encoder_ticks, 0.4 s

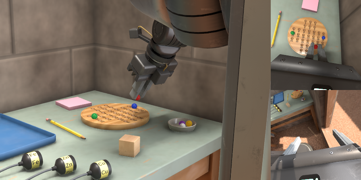R joints 84 38 -68 119 -59 4 -87, 491 -43 221, 13 75 -65, 99 -16 0, 110. L joints 119 67 -140 95 -76 -24 15, 450 685 76, 9 56 -83, 98 -19 -1, 13. Torso joints 713. Camera -341 14 360, 73 63 -26, 65 -76 1
3009,2476,1279,3404,1373,2091,1063,110,3405,2815,460,3129,1179,1774,2219,13,713

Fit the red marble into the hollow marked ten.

3008,2476,1279,3404,1374,2091,1061,110,3344,2970,616,3017,1255,1772,1850,0,713
